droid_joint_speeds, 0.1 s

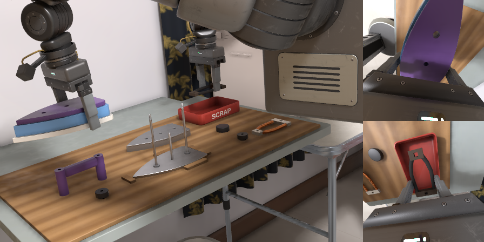R joints 104 30 -125 79 -65 17 60, 605 -323 882, 0 0 -100, 98 -19 0, 53. L joints 119 31 -127 104 -57 23 -119, 527 234 966, -3 -13 -99, 98 -19 0, 103. Torso joints 701. Base. Camera -222 796 1237, 62 -72 -31, -78 -62 -10

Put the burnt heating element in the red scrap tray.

[-0.08, 0.01, 0.01, 0.00, 0.04, -0.06, 0.05, 0.60, 0.00, 0.00, 0.00, 0.00, 0.00, 0.00, 0.00, 0.15, -0.001, 0.000, 0.000, 0.00]
